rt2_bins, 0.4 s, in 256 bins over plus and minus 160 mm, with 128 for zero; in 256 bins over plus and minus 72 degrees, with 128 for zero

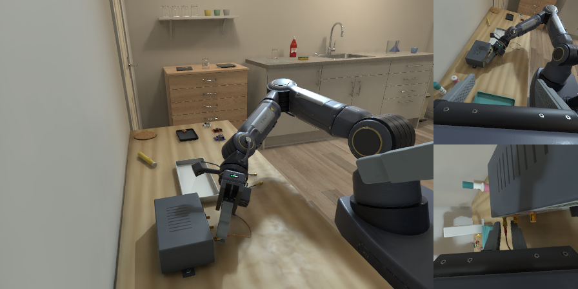R 475 -161 46, 46 76 -46, -3 -50 -86, 17. L 376 110 332, 2 -83 -56, -99 -8 8, 110. Camera 606 258 431, -27 -88 -39, -95 30 -3

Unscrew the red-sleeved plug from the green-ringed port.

0 128 129 128 128 128 128 254 128 129 128 128 128 128 0
